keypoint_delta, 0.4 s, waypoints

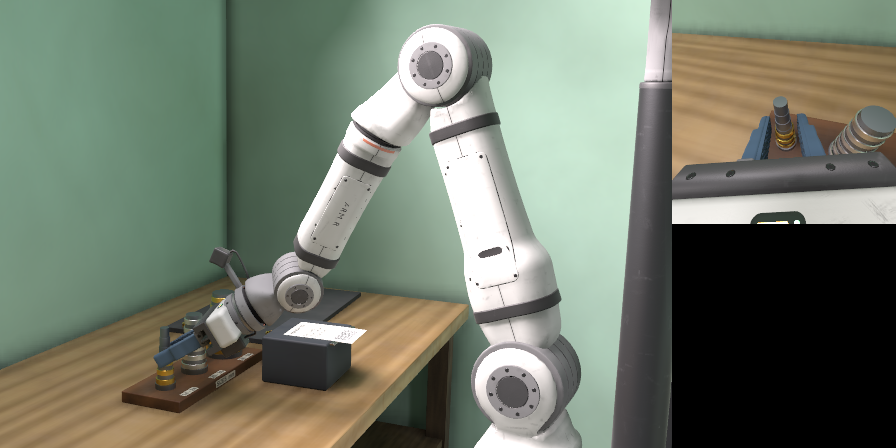R -240 395 1161, -85 52 6, 7 0 100, 31. Base. Camera 465, 0 17 99, 100 -2 0

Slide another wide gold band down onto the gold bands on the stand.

R504440505500501499500501499 B500500500
